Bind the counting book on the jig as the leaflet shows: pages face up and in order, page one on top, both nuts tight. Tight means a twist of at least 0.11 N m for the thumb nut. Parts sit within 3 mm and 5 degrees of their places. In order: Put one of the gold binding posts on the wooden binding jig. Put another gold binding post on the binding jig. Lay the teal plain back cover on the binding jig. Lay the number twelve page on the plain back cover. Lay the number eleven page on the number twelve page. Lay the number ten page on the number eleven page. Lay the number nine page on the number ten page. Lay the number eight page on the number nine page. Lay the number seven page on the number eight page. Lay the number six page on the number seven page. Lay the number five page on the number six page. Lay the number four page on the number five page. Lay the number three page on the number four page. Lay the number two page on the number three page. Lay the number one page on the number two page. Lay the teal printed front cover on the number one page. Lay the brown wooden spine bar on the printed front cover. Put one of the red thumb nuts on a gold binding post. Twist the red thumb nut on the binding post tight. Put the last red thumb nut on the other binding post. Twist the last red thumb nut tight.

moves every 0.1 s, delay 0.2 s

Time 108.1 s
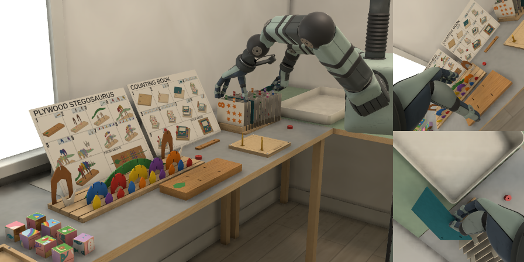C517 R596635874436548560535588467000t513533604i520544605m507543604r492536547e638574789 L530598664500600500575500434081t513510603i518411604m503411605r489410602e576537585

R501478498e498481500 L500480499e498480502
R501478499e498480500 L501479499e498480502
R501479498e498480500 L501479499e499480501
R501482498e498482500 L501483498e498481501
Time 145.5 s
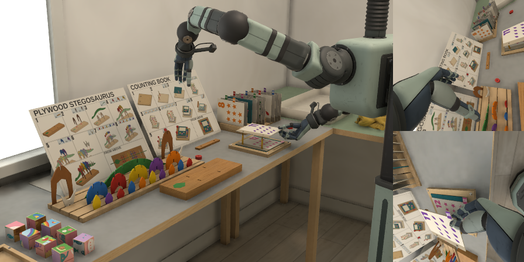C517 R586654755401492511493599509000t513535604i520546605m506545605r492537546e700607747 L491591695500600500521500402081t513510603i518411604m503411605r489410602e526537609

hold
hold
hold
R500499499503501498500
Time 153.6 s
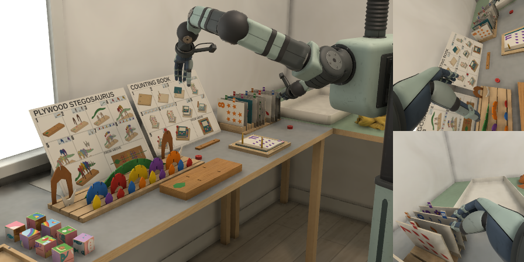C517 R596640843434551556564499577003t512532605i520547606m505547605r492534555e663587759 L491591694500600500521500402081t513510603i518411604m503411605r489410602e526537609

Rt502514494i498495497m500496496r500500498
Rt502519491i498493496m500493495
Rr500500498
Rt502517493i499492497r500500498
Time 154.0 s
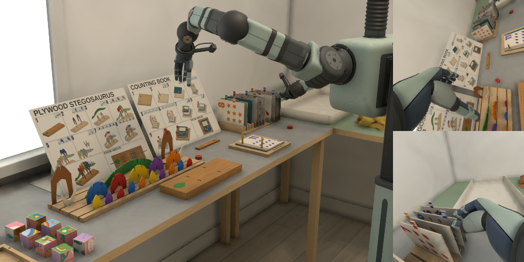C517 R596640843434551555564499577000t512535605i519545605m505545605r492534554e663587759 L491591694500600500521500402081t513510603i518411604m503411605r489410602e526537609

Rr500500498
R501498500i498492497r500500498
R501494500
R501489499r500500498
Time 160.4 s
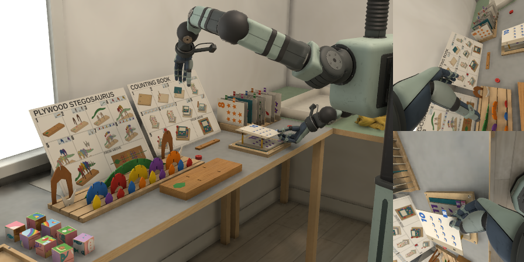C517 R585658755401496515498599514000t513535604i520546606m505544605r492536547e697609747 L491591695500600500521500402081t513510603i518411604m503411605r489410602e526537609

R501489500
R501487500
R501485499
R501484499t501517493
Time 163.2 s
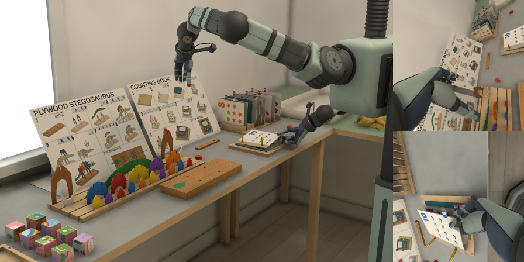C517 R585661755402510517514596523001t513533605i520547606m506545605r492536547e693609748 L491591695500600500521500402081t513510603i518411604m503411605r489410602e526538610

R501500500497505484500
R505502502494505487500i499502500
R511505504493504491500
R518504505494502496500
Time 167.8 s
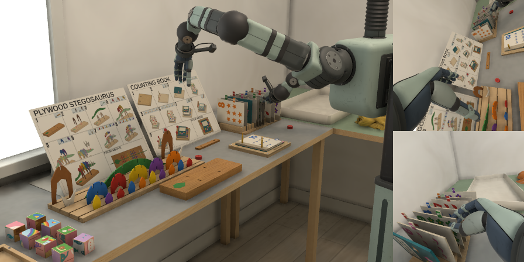C517 R575640826434551556564499577006t513530605i519549606m505547605r492534555e648586755 L491591694500600500521500402081t513510603i518411604m503411605r489410602e526537609

hold
Rt500507497i499496498m500498498
Rt501514494i498494497m500495496r500500498
Rt502518492i498493496m499493495
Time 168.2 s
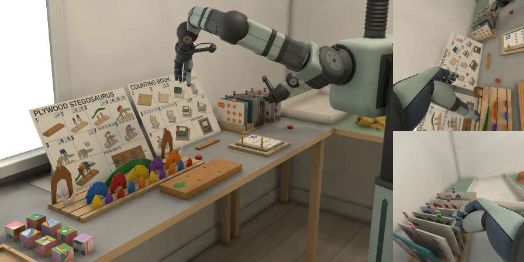C517 R575640826434551556564499577000t513533605i520545606m505545606r492534555e648586755 L491591695500600500521500402081t513510603i518411604m503411605r489410602e526537609

Rr500500497
Ri498491496m499492496
Rm500492496r500500498
R502498500i498491497r500500498
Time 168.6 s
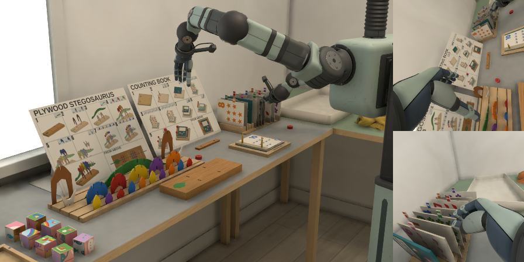C517 R575640826434551556564499577000t513535604i520545605m504545605r492534553e648586755 L491591694500600500521500402081t513510603i518411604m503411605r489410602e526538609

R502494500
R501489500r500500498
R501483500
R501478499
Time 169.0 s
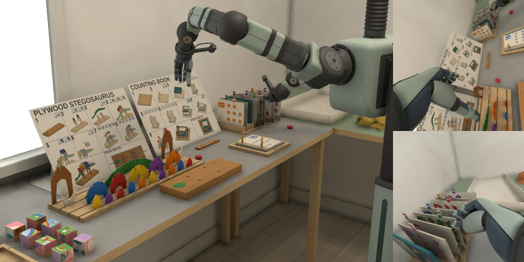C517 R575639826434551556564499577000t513534604i521544606m505544605r492534550e648585755 L491591694500600500521500402081t513510603i518411604m503411605r489410602e526538609

R502475499r500501498
R502475500
R502481500
R502487500
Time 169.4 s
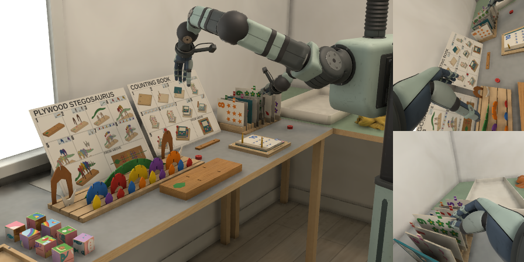C517 R575630826434551556564499577000t513534604i521544606m505544605r492534548e650581757 L491591694500600500521500402081t513510603i518411604m503411605r489410602e526538609

R501493499r499501500
hold
hold
R501499499501500501500
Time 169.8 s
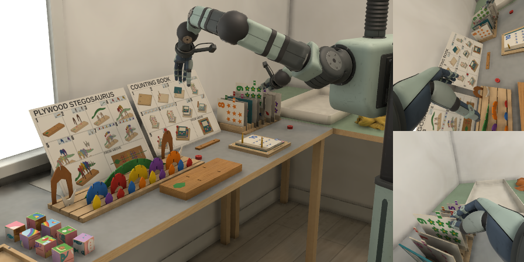C517 R575625826434551556564499577000t513534604i521544606m505544605r491535547e652578758 L491591694500600500521500402081t513510603i518411604m503411605r489410602e526538609

hold
R502499500500500500500
hold
R502497500
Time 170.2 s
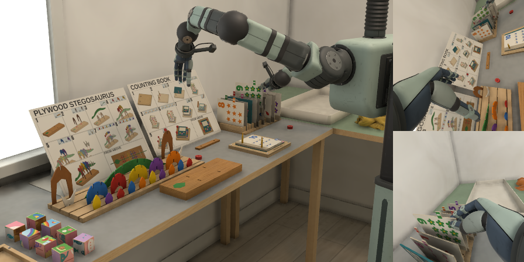C517 R575625826434550556564499577000t513534604i521544606m505544605r491536547e652578758 L491591694500600500521500402081t513510603i518411604m503411605r489410602e526538609

R502486499
R502471499
R502457500
R503450499500500501500
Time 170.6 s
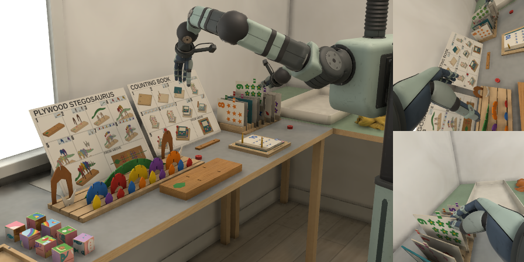C517 R575621826434550556564499577000t513534604i521544606m505544605r491536547e652577758 L491591695500600500521500402081t513510603i518411604m503411605r489410602e526538609

R507457492499497506500
R512469485497495511500
R515486479495494515500
R515499474493494516500e537511506
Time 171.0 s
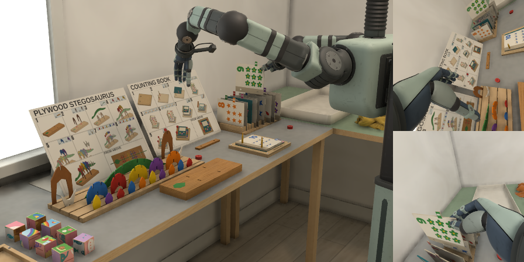C517 R577602823430547553562503578000t513534604i521544606m505544605r491536547e657569760 L491591694500600500521500402081t513510603i518411604m503411605r489410602e526538609

R513507471490495515500
R511510469488496515500
R509514468487497514500
R508516467486498513500
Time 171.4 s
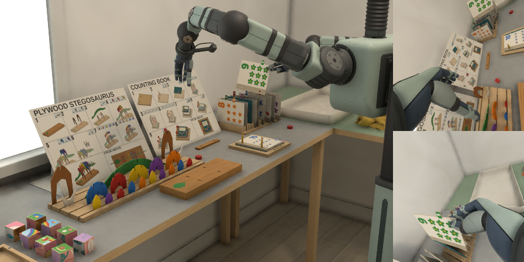C517 R582602812416535542552527581000t513534604i521544606m505544605r491536547e673572763 L491591695500600500521500402081t513510603i518411604m503411605r489410602e526537609

R506518467485498512500
R505520468484498511500
R504522468484498510500
R504523468484498510500
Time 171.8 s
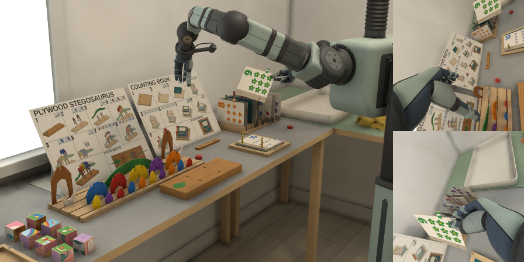C517 R584610797409526533542553574000t513534604i521544606m505544605r491536547e681578762 L491591694500600500521500402081t513510603i518411604m503411605r489410602e526537609

R503523468483498510500
R503525467483498510500
R502526468484498509500
R502528468483498509500e512519493
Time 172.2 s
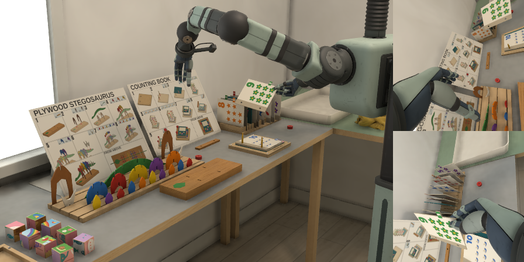C517 R585620783405519525530575559000t513534604i521544606m505545605r491536547e687583761 L491591695500600500521500402081t513510603i518411604m503411605r489410602e526537609

R502529468483498510500e513522491
R503531468484498510500e514523489
R503532470485498510500
R503532470485497511500
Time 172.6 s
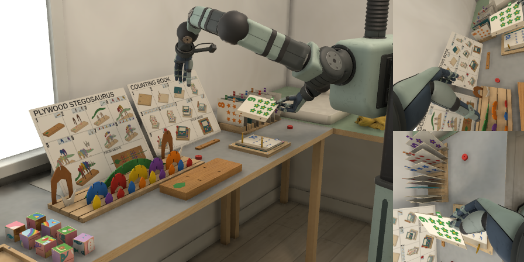C517 R585633769402510519517591538000t513534604i521544606m505545605r491536547e693591757 L491591694500600500521500402081t513510603i518411604m503411605r489410602e526538609

R503527476489498509500
R503520483492499507500
R502510491496499504500
R502503497
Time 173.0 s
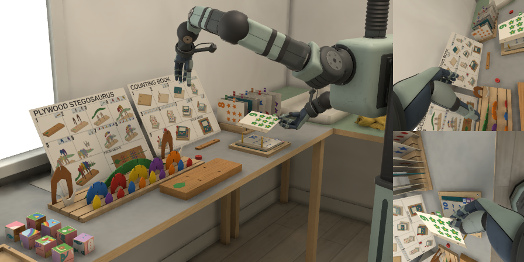C517 R585645758401501515504598521000t513534604i521544606m505544605r491536547e697600752 L491591694500600500521500402081t513510603i518411604m503411605r489410602e526537609

hold
hold
R501505499495500500500
R500511498491501501500
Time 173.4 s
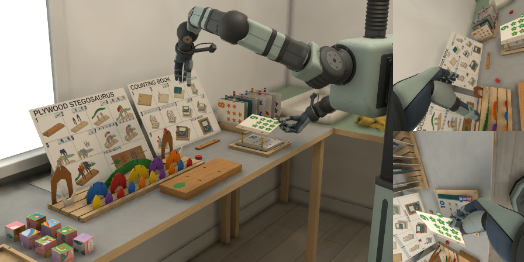C517 R586647756401498514500598518000t513534604i520544606m505544605r491536547e698602751 L491591695500600500521500402081t513510603i518411604m503411605r489410602e526537609

R500510498494501501500
R501508498
R501506499
R501505500
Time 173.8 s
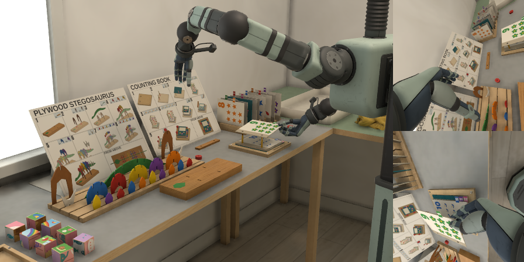C517 R586651755401498515500600510000t513534604i520544606m505544605r491536547e698603751 L491591695500600500521500402081t513510603i518411604m503411605r489410602e526537609

R501505500
R501506500
R501507499501500499500
R501507499
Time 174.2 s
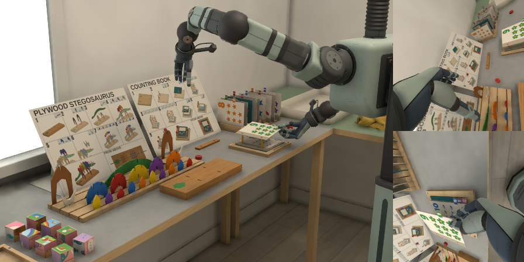C517 R586654755401498515500600510000t513534604i520544606m505544605r491536547e697604750 L491591695500600500521500402081t513510603i518411604m503411605r489410602e526537609

R501505499
hold
hold
hold
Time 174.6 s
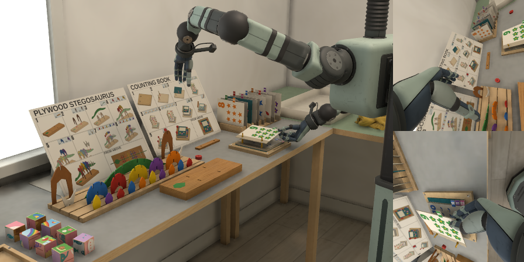C517 R586657755401499515501599511000t513534604i520544606m505544605r491536547e696605750 L491591695500600500521500402081t513510603i518411604m503411605r489410602e526537609

R501503500502500497500t501509497i498495498m500496498
R501507500504500493500t499500500i500499500m500499500
R500506498505501489500t500499500i500501500m500501500e489501502
R499502498505502485500e484499505
R499499498502502484500t500500499i500501500m500501500
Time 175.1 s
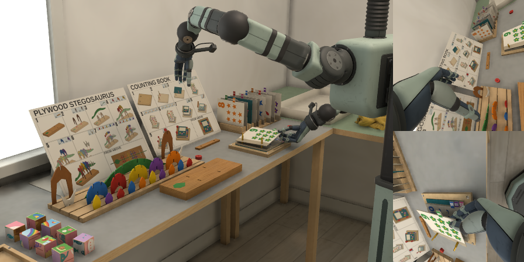C517 R586659755401504515506599513000t512533605i520544606m505545605r491536547e695605750 L491591695500600500521500402081t513510603i518411604m503411605r489410602e526537609

R500499499498503484500i500502500m500502500
R500500500495503485500t500497500i500503500m500503500
R501501501494503485500t500498500
R506503502493502488500
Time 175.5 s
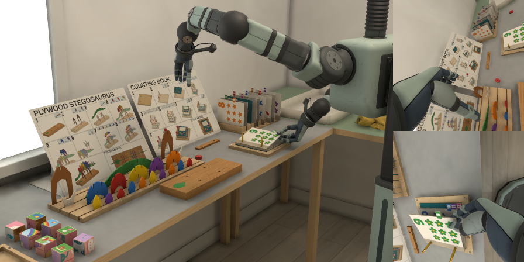C517 R586660754404523518526595516002t512532604i521546606m505546605r491536547e687604753 L491591694500600500521500402081t513510603i518411604m503411605r489410602e526538609

R512505503493502492500
R517505505494501497500m500499500
R520502507496500500500
R518495508500499500500
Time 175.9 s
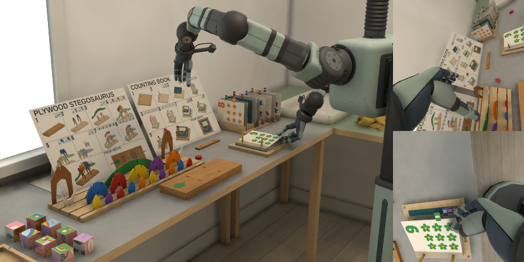C517 R587662755411542519544590506006t512530604i521549606m505549605r491536547e679601755 L491591694500600500521500402081t513510603i518411604m503411605r489410602e526537609

R513488510505498498500i500501499r500499504
R505486513510497496500m500501500r501498505
R497485516514496495500r501498505e488494504
R492485518516496494500r500500504e481495503
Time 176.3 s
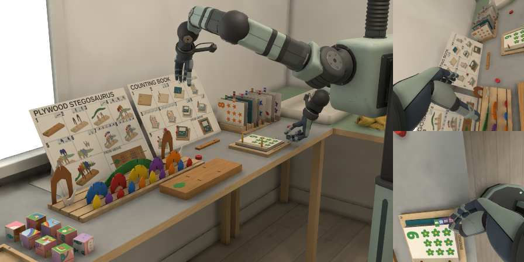C517 R595660759412545518546589505006t512530604i520548606m505548605r491535548e685598756 L491591695500600500521500402081t513510603i518411604m503411605r489410602e526538609

R490486519516496493500r500500503
R488486519516496492500
R487486519516496492500r500500501
R485486518515496493500
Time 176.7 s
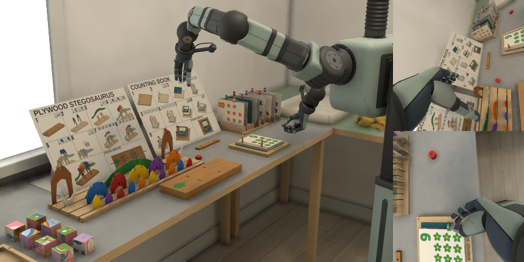C517 R592654767416548523553580527007t512530604i521549605m505549605r492534554e678594758 L491591695500600500521500402081t513510603i518411604m503411605r489410602e526537609

R484487518515497493500
R483488519516497493500
R482489518516497492500
R482490517515497492500e472495494
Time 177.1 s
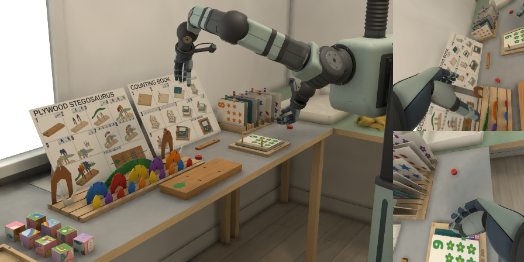C517 R585648776420552530560565547007t512530604i521549605m505549605r492534555e666590759 L491591694500600500521500402081t513510603i518411604m503411605r489410602e526537609

R481490517515497492500e474496494
R481491516515497492500
R481491515515497492500
R481492514515497493500
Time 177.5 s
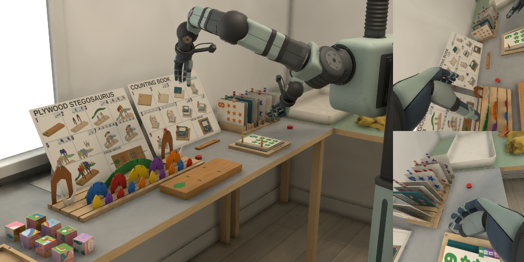C517 R577644785425554538564544563007t512530604i521549605m505549605r492534555e654587757 L491591694500600500521500402081t513510603i518411604m503411605r489410602e526537609

R481494514516498492500
R482495512515498492500
R484495510514498493500
R488496508512498494500
